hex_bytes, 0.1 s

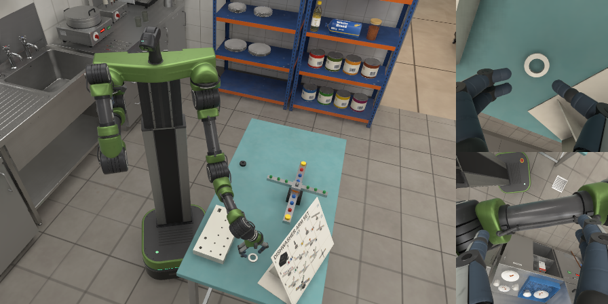R -470 932 1252, 0 100 0, 16 0 -99, 126, tips 0 -75 146, 12 74 147, -12 74 147. L 163 1545 962, 0 100 0, 99 0 17, 55, tips 0 37 134, 12 -36 136, -12 -36 136. Base. Camera 2451, 2 68 74, 100 -3 0

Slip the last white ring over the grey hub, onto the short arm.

80080080080080080000080080080080080080080080080081282485A8008008008F3800800800800800800800800800800800800
